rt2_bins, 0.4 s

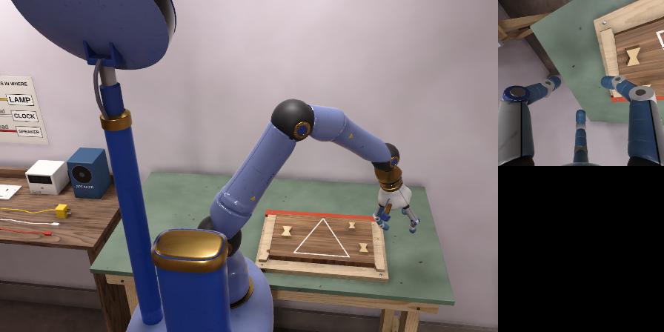R 338 -473 174, 18 -29 -94, 77 63 -5, 70, tips 0 -43 146, 37 21 147, -37 21 146. Base. Camera -867 -246 1051, 85 15 -50, 16 -99 -3

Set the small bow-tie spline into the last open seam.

1 128 128 128 128 128 128 130 128 128 128 128 128 128 128 128 128 128 128 128
